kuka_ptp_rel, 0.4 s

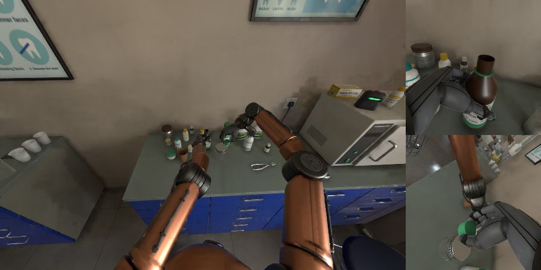R joints 33 70 77 55 -52 80 -62, 602 -168 215, 0 0 -100, 17 98 0, 23, tips 13 20 104, 20 55 105, 5 55 105, -8 36 46. L joints -33 94 -56 48 153 6 -44, 769 -66 94, 53 -62 -58, -76 -65 0, 68, tips 13 3 105, 18 -77 105, 3 -78 105, -10 -79 102. Torso joints 201. Camera 66 -5 720, 76 -4 -64, -6 -100 0

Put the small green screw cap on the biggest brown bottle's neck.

R: PTP_REL {A1 -0.04, A2 0.02, A3 -0.02, A4 -0.06, A5 -0.01, A6 0.02, A7 -0.01}
R: GRIP(8.0)
L: PTP_REL {A1 0.73, A2 0.42, A3 0.65, A4 -1.74, A5 -0.44, A6 -1.02, A7 -0.09}
L: GRIP(56.0)
L: SET_thumb({thumb_x 0.2, thumb_y -5.6, thumb_z 0.2})
L: SET_index({index_x 0.0, index_y 5.8, index_z -0.1})
L: SET_middle({middle_x 0.1, middle_y 6.1, middle_z 0.0})
L: SET_ring({ring_x 0.0, ring_y 6.1, ring_z 0.0})
